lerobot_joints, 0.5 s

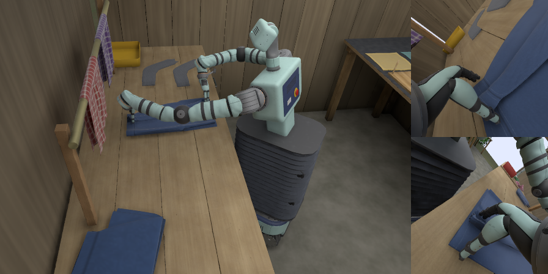R joints 84 35 -63 90 135 -90 -36, 450 20 827, 0 0 -100, -63 77 0, 81, tips 13 -10 103, 18 88 105, 3 89 105. L joints 71 46 -9 37 100 -94 -29, 691 386 826, 0 -1 -100, -70 71 -1, 81, tips 13 11 103, 18 -86 105, 3 -90 105. Torso joints 149. Base. Camera -335 1385 1893, 37 -66 -66, -85 -52 4
{"right_j1.pos": 83.9, "right_j2.pos": 35.0, "right_j3.pos": -63.0, "right_j4.pos": 90.1, "right_j5.pos": 134.9, "right_j6.pos": -90.2, "right_j7.pos": -36.2, "right_grip.pos": 100, "right_thumb_x.pos": 13.0, "right_thumb_y.pos": -10.4, "right_thumb_z.pos": 103.0, "right_index_x.pos": 17.9, "right_index_y.pos": 87.6, "right_index_z.pos": 104.8, "right_middle_x.pos": 3.4, "right_middle_y.pos": 89.4, "right_middle_z.pos": 105.1, "left_j1.pos": 70.8, "left_j2.pos": 46.3, "left_j3.pos": -9.0, "left_j4.pos": 37.1, "left_j5.pos": 99.5, "left_j6.pos": -94.2, "left_j7.pos": -29.3, "left_grip.pos": 100, "left_thumb_x.pos": 12.8, "left_thumb_y.pos": 11.2, "left_thumb_z.pos": 103.0, "left_index_x.pos": 17.6, "left_index_y.pos": -85.9, "left_index_z.pos": 105.3, "left_middle_x.pos": 3.3, "left_middle_y.pos": -89.6, "left_middle_z.pos": 105.2, "t1.pos": 149.2, "forward.pos": 0.0, "left.pos": 0.0, "turn_left.pos": 0.0}

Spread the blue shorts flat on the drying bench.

{"right_j1.pos": 83.8, "right_j2.pos": 35.7, "right_j3.pos": -62.8, "right_j4.pos": 89.5, "right_j5.pos": 135.6, "right_j6.pos": -90.9, "right_j7.pos": -36.9, "right_grip.pos": 100, "right_thumb_x.pos": 13.1, "right_thumb_y.pos": -10.3, "right_thumb_z.pos": 103.0, "right_index_x.pos": 18.0, "right_index_y.pos": 89.5, "right_index_z.pos": 103.6, "right_middle_x.pos": 3.3, "right_middle_y.pos": 90.0, "right_middle_z.pos": 104.8, "left_j1.pos": 71.9, "left_j2.pos": 45.6, "left_j3.pos": -9.4, "left_j4.pos": 35.9, "left_j5.pos": 98.9, "left_j6.pos": -93.6, "left_j7.pos": -29.6, "left_grip.pos": 100, "left_thumb_x.pos": 12.9, "left_thumb_y.pos": 11.0, "left_thumb_z.pos": 103.1, "left_index_x.pos": 17.8, "left_index_y.pos": -89.4, "left_index_z.pos": 103.5, "left_middle_x.pos": 3.0, "left_middle_y.pos": -89.9, "left_middle_z.pos": 105.5, "t1.pos": 149.2, "forward.pos": 0.2, "left.pos": -0.2, "turn_left.pos": 0.0}
